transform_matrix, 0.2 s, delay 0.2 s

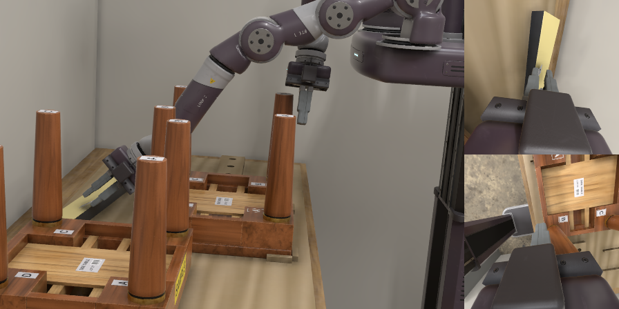R 260 80 1089, 6 31 -95, 100 1 7, 0. L 701 200 907, 74 3 -68, 68 -10 73, 15. Base. Camera 342 1794 1391, 4 -97 -22, -100 -5 6
right matrix: -0.025 0.998 0.062 0.260 0.952 0.005 0.306 0.080 0.305 0.067 -0.950 1.089; gripper: 0.000
left matrix: 0.049 0.675 0.736 0.701 0.994 -0.103 0.028 0.200 0.094 0.730 -0.676 0.907; gripper: 0.015
base: 0.000 0.000 0.000

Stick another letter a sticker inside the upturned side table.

left matrix: 0.049 0.676 0.736 0.701 0.994 -0.102 0.028 0.200 0.094 0.730 -0.677 0.907; gripper: 0.000
